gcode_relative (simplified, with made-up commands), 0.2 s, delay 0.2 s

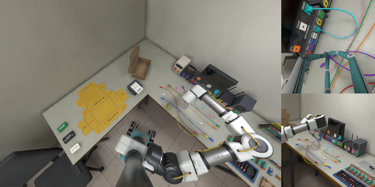R 669 -284 82, 55 -31 -77, -66 41 -63, 7, tips 0 -5 196, 11 1 198, -13 4 198. Base. Camera 165 16 928, 34 16 -93, 42 -91 -1

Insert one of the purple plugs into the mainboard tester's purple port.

G91 G1 X26.7 Y-3.5 Z-7.3 A-0.3 B-0.8 C0.9 S0.0
M100 (middle) 1.0 -0.8 -0.2
